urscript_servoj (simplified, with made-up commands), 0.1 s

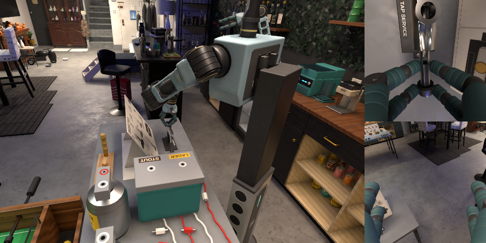R joints 11 58 49 118 96 -88 85, 433 -399 638, 83 44 -35, 45 -89 -7, 112, tips 19 -66 131, 19 66 131, -19 66 131, -19 -66 131. L joints 50 13 -81 77 44 -84 -58, 454 36 105, 9 11 -99, 54 83 15, 7, tips 19 11 130, 19 -12 130, -19 -15 131, -19 16 131. Torso joints 927. Base. Camera -352 790 735, 59 -65 -49, -72 -69 4
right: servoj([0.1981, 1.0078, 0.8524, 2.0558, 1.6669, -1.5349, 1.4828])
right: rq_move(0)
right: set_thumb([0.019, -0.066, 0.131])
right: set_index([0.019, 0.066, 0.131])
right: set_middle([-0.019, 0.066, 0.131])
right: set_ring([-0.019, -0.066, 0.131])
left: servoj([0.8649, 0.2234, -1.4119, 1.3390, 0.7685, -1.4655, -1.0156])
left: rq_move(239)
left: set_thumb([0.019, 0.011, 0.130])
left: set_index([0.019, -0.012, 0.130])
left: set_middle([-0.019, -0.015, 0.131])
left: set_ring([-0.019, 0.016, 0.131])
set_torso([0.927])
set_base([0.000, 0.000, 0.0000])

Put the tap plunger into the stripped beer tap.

left: servoj([0.8570, 0.2446, -1.4143, 1.3741, 0.7653, -1.4731, -1.0035])
left: rq_move(255)
left: set_thumb([0.019, 0.003, 0.127])
left: set_index([0.019, 0.003, 0.124])
left: set_middle([-0.019, 0.003, 0.123])
left: set_ring([-0.019, -0.003, 0.122])
set_base([0.000, 0.000, -0.0003])
